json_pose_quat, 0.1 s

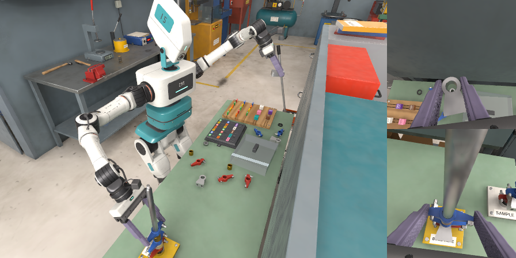R 552 -606 164, 57 14 -81, 24 -97 0, 86. L 573 303 472, 53 24 -81, 41 -91 0, 35. Base. Camera 944 -860 917, -52 63 -58, 77 64 0
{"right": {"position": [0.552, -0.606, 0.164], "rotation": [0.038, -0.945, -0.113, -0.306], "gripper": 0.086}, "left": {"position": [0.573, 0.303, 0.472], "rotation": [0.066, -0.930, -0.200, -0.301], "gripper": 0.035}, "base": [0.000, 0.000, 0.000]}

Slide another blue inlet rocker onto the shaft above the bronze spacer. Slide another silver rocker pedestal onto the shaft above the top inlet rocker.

{"right": {"position": [0.552, -0.606, 0.149], "gripper": 0.110}, "left": {"gripper": 0.000}}
